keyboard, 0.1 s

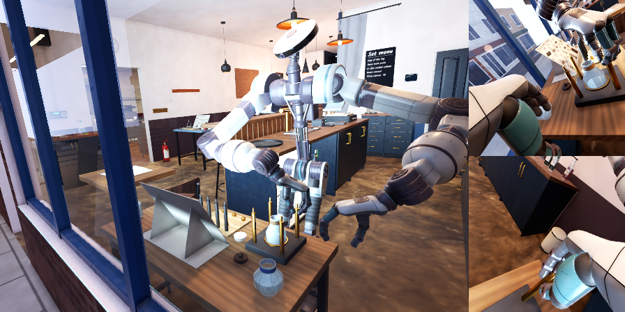R 232 459 951, 3 100 0, 99 -3 -10, 5, tips 21 45 152, 33 72 154, 8 68 153. L 312 446 709, -26 96 5, 95 26 -19, 68, tips 21 -14 153, 34 -102 155, 9 -102 154. Base. Camera 1338, -1 22 98, 100 6 0

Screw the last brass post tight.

R> e9 x5
